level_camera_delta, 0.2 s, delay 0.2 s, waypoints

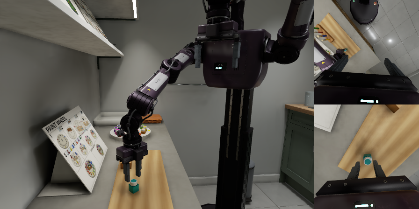R -88 395 663, 0 100 0, 71 0 70, 40. L 184 -16 623, 0 100 0, 78 0 -63, 110. Base. Camera 470, 0 18 98, 100 -1 0

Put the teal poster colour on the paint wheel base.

R501502498500500500500 L500500500500500500500 B500500500
